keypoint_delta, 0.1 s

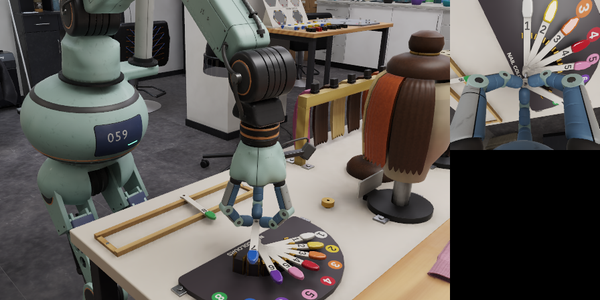R 54 384 651, 0 100 5, -11 5 -99, 11, tips 0 -13 132, 13 6 133, -13 6 133. Base. Camera 448, 0 36 93, 100 -1 0

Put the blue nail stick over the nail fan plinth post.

R499509498499500492502500514t500501500i493499495m506498496
